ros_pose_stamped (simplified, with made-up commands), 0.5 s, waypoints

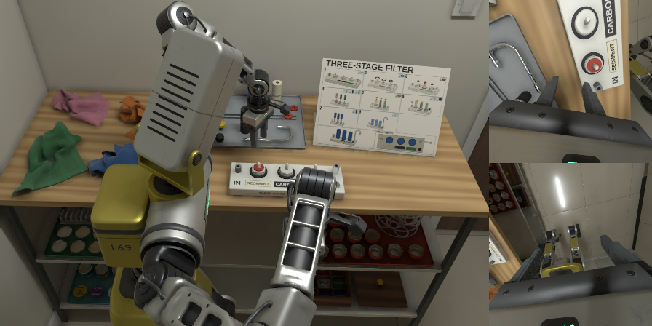R 309 -144 1168, 0 0 -100, 0 -100 0, 110. L 234 448 973, 4 -2 -100, -53 -85 0, 46. Base. Camera 193 -676 1938, 0 72 -69, 100 1 1
right_pose: {position: {x: 0.3093, y: -0.1438, z: 1.1681}, orientation: {x: -1.000, y: 0.000, z: 0.001, w: 0.001}}
right_gripper: {position: 0.1100}
left_pose: {position: {x: 0.2344, y: 0.4478, z: 0.9729}, orientation: {x: 0.961, y: -0.274, z: 0.021, w: 0.003}}
left_gripper: {position: 0.0456}
base: {forward: 0.0000, left: 0.0000, turn_left: 0.000}

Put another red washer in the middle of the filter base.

right_pose: {position: {x: 0.3092, y: -0.1436, z: 1.1687}, orientation: {x: -1.000, y: 0.000, z: 0.000, w: 0.001}}
left_pose: {position: {x: 0.2329, y: 0.4713, z: 0.9789}, orientation: {x: 0.995, y: 0.101, z: 0.000, w: -0.004}}
